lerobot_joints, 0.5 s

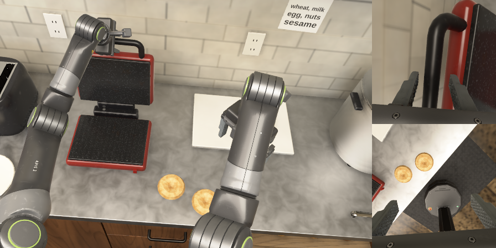R joints 119 -7 6 26 -116 32, 610 76 467, 0 0 -100, 0 -100 0, 110. L joints 57 61 56 -144 85 -70, 657 674 358, 57 32 -76, -54 -55 -64, 46. Torso joints 821. Camera 197 -105 1137, 43 39 -81, 74 -67 8
{"right_j1.pos": 119.1, "right_j2.pos": -6.6, "right_j3.pos": 6.2, "right_j4.pos": 26.4, "right_j5.pos": -116.1, "right_j6.pos": 32.3, "right_grip.pos": 100, "left_j1.pos": 57.3, "left_j2.pos": 61.3, "left_j3.pos": 56.5, "left_j4.pos": -144.1, "left_j5.pos": 85.2, "left_j6.pos": -69.7, "left_grip.pos": 42, "t1.pos": 820.6}

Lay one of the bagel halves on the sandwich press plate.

{"right_j1.pos": 119.1, "right_j2.pos": -6.5, "right_j3.pos": 6.3, "right_j4.pos": 26.4, "right_j5.pos": -116.2, "right_j6.pos": 32.3, "right_grip.pos": 100, "left_j1.pos": 54.1, "left_j2.pos": 64.6, "left_j3.pos": 71.0, "left_j4.pos": -140.1, "left_j5.pos": 94.5, "left_j6.pos": -61.6, "left_grip.pos": 56, "t1.pos": 820.7}
